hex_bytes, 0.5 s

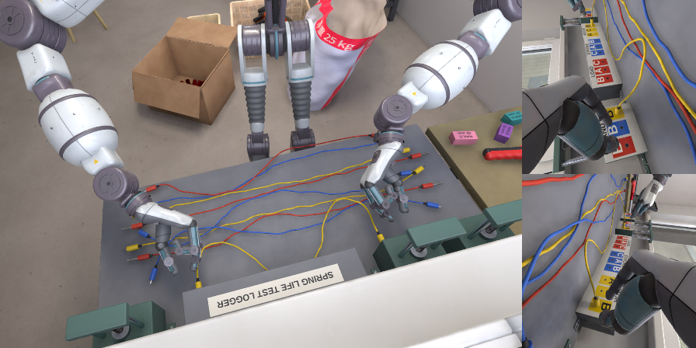R -229 744 253, 18 49 -86, 98 -2 19, 11, tips 21 36 153, 23 80 155, 9 54 88. L 303 742 384, 44 48 -76, 85 3 52, 10, tips 21 -37 153, 23 -80 155, 9 -54 86. Camera 828, -5 82 57, 100 6 0

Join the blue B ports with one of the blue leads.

8DA541636A788089C4EB180380F8048008008008017FF81D7E3B467F53237E9519EC180080080080080080080180183E
